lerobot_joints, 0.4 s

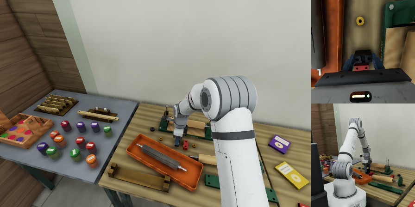R joints -33 41 101 0 38 111, 518 301 40, -1 0 -100, 98 22 -1, 52. Torso joints 481. Camera 1 188 728, 69 34 -63, 44 -90 0
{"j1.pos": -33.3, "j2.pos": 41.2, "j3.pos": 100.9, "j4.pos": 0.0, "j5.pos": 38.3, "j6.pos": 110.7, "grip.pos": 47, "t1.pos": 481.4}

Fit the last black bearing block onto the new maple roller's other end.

{"j1.pos": -30.0, "j2.pos": 36.5, "j3.pos": 98.3, "j4.pos": 0.0, "j5.pos": 45.5, "j6.pos": 107.5, "grip.pos": 38, "t1.pos": 481.4}
